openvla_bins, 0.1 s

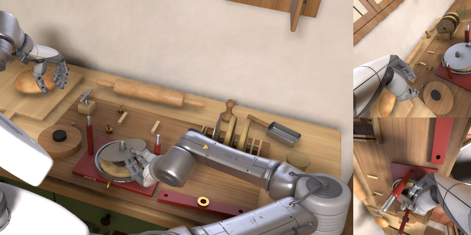R -119 106 1190, -64 -46 61, 2 79 61, 4, tips 17 40 133, 27 60 135, 7 60 135, -11 58 130. L -355 -90 1207, -7 78 62, -70 41 -59, 30, tips 15 -28 134, 25 -74 135, 6 -74 135, -11 -74 131. Base. Camera 929, 7 -78 -62

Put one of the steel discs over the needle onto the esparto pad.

129 128 128 128 128 128 35 128 128 128 128 129 128 128 129 128 128 128 129 128 128 128 128 128 128 73 128 128 128 128 128 128 128 128 128 128 128 128 128 128 128
